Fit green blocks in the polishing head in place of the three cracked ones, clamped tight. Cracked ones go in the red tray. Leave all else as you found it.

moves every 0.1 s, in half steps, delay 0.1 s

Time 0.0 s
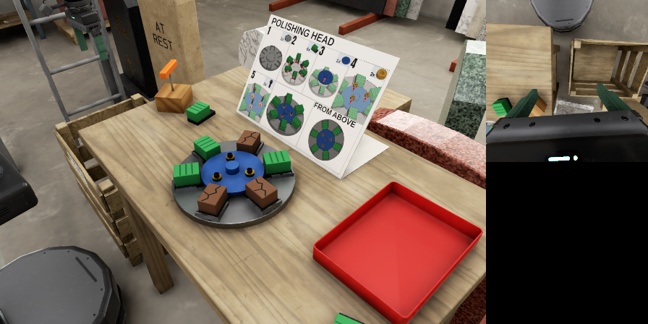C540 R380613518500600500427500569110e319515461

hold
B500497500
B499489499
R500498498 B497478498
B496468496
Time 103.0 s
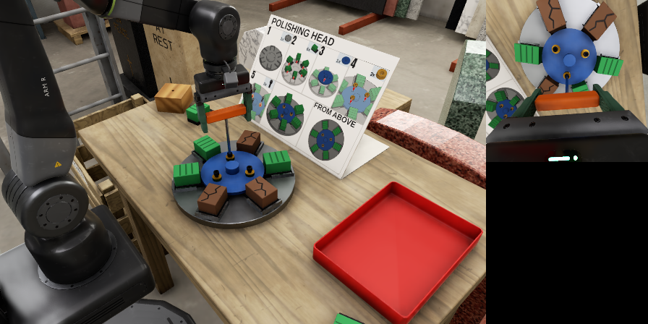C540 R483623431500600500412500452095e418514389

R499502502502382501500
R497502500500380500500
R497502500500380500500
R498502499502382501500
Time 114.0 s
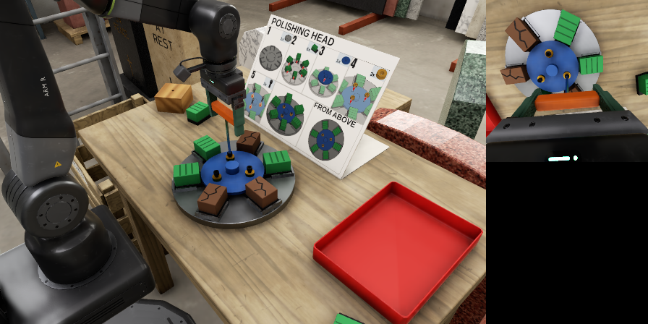C540 R483622431500600500425500566095e417514389

R500502500500382500500
R500502500500380500500
R500502500502380501500
R500502500500380500500
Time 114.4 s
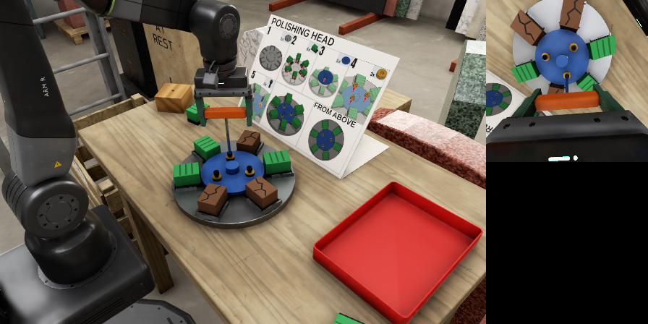C540 R483622431500600500400500495095e417514389

R499502502500382500500
R499502502500382500500
R500502500502380501500
R500502500502380501500
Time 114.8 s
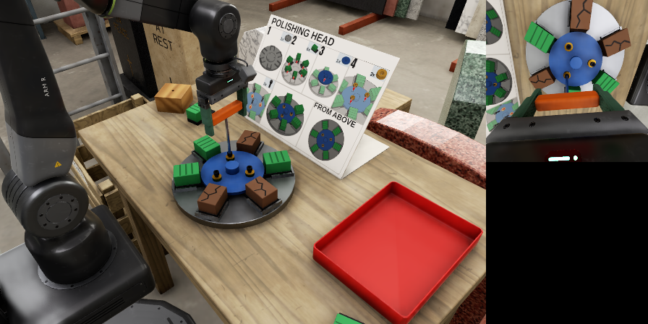C540 R483622431500600499450499414095e418514389

R497502500502382501500
R497502500500380500500
R497500500500388500500
R498494499502430501500
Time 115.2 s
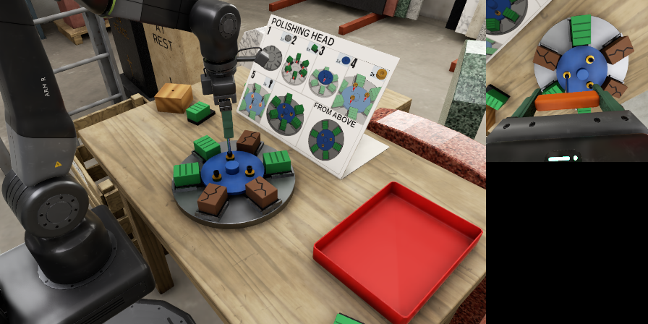C540 R483622431500600499535499406095e417514389

R498486499502482501500
R498482499500544500500
R500486500500590500500
R500492500500610500500
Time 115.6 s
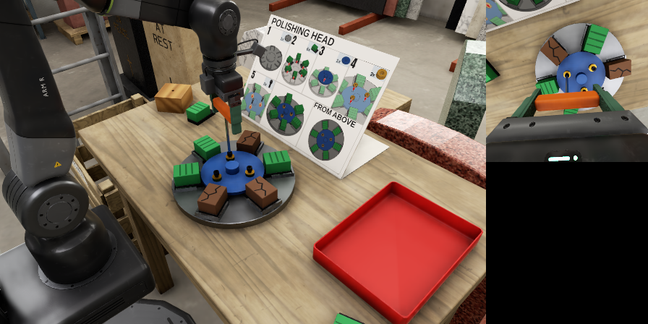C540 R483620431500600500540500408095e417513388

R498496499500614500500
R498498499500614500500
R498498499500614500500
R500500500500614500500
